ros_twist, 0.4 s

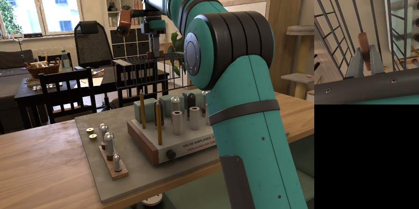R 759 -462 285, 0 0 -100, -93 37 0, 14. Camera 146 176 399, 65 -67 -35, -73 -68 -6

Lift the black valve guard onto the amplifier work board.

twist: {linear: {x: 0.020, y: -0.009, z: -0.189}, angular: {x: 0.00, y: 0.00, z: 0.00}}
gripper: {position: 0.000}
